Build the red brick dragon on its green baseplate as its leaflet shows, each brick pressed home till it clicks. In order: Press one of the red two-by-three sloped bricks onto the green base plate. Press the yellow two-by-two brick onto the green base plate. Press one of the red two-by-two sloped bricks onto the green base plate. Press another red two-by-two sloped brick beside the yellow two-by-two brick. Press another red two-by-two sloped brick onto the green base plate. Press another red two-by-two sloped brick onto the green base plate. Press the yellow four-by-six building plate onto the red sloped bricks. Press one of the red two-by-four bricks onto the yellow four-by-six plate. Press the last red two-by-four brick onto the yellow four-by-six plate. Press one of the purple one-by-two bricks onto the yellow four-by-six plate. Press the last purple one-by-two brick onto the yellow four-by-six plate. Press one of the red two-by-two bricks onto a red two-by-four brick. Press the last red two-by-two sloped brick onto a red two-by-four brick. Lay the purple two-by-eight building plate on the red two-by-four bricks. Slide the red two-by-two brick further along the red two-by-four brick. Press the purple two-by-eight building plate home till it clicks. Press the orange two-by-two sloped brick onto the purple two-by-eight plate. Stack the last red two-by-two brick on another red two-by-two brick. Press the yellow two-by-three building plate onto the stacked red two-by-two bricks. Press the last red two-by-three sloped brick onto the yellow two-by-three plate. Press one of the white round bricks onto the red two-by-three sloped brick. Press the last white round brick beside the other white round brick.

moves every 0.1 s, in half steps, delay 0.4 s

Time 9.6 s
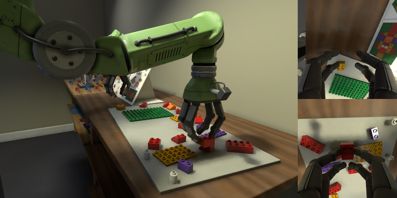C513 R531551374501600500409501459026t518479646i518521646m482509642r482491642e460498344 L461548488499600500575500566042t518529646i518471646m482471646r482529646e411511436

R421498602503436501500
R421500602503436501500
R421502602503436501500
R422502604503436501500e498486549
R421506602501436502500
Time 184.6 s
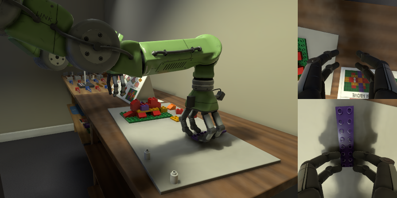C513 R537562389500600500553500415026t518478630i518520630m482520630r482479630e470497351 L458548492500600500448500586042t518529646i518471647m482471647r482529647e409503435

R432462598501568502500i500492496m500491496r500510495
R431468598501568502500t500505498i500491496m500490496r500511495
R429476599501570502500i500490495m500489495r500512494
R429480599502570499500t500506497i500489495m500488495r500513494
R429484599502572499500t500507497m500487494r500514493
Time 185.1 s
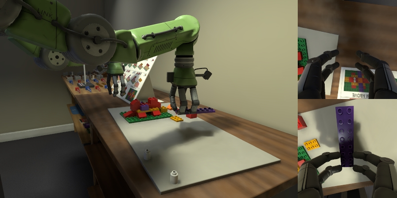C513 R525546408501600500512499401026t518478630i518520630m482520630r482479630e467494357 L458548492500600500448500586042t518529646i518471647m482471647r482529647e410503435

R427486600503572501500i500488494r500515493
R427492602501572502500t500508496i500487493m500486493r500515492
R431496598501570502500i500486493m500485493r500516492
R435502588502564499500t500509496i500485492m500484492r500517491
R445510574502554499500
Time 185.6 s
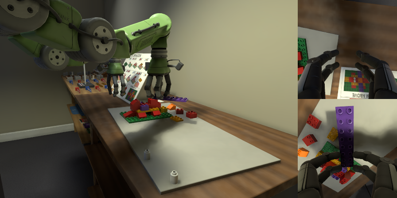C513 R506541434501600499451500413026t518478630i518520630m482520630r482479630e464493370 L458548492500600500449500586042t518529646i518471647m482471647r482529647e410503435

R462518549502538499500t500510495i500484491m500483491r500519490
R480524528503522501500
R493524509503510501500t500511495i500482491m500481490r500520489
R498518501t501511494i500482490m500481489r500521488
R499514498t501512494i500481489m500480489
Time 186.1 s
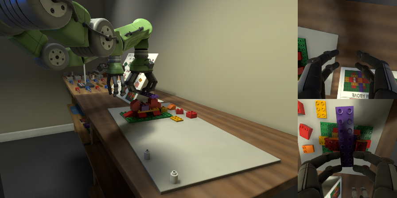C513 R490542458500600499412499452026t518478630i518520630m482520630r482479630e461490386 L458548492500600500448500586042t518529646i518471647m482471647r482529647e409503435

R499514496502500499500i500480488m500479488r500522487
R499510498
R499506498
R499502498
hold
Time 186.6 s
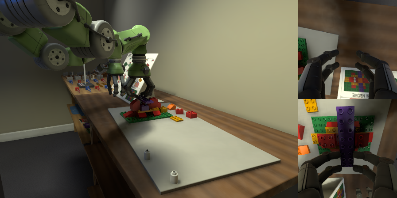C513 R489547460499600499409499458026t519478630i518520630m482520630r482479630e461491389 L458548492500600500449500586042t518529646i518471647m482471647r482529647e409503435

hold
hold
hold
hold
L499498496
hold
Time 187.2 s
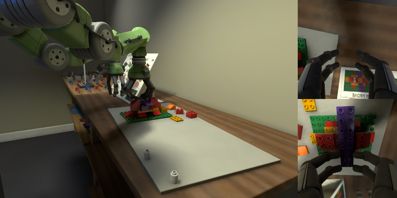C513 R489549460500600500409500458026t519478630i518520630m482520630r482479630e460492388 L458548492500600500449500586042t518529646i518471647m482471647r482529647e409503435

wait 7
R495500491
R492502488
R492502490
R496502495r501523486
R499502498
R499504498
R499502498
R499504498
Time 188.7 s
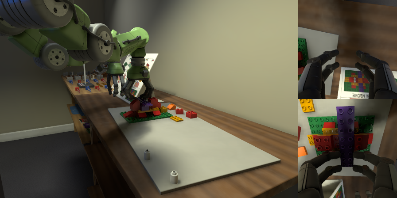C513 R488549459500600500409500458026t519478630i518520630m482520630r482479630e460493387 L458548492500600500449500586042t518529646i518471647m482471647r482529647e409503435

R499504498
R499508496
R499510496
R498512494
R498514494
